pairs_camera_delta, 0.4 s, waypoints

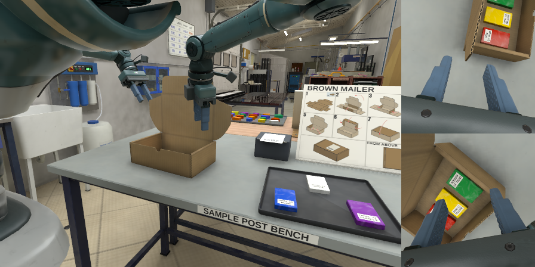R 2 -36 672, 0 86 50, 32 48 -82, 55. L -224 -141 909, 49 87 -9, -50 20 -84, 42. Base. Camera 1157, 0 -97 -25

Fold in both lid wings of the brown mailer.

R: position x=+24 y=-6 z=-7 rotation rx=+5.0 ry=-14.8 rz=-6.6 grip=-4 | L: position x=+0 y=+0 z=+0 | base forward=+0 left=+0 turn_left=+0.0
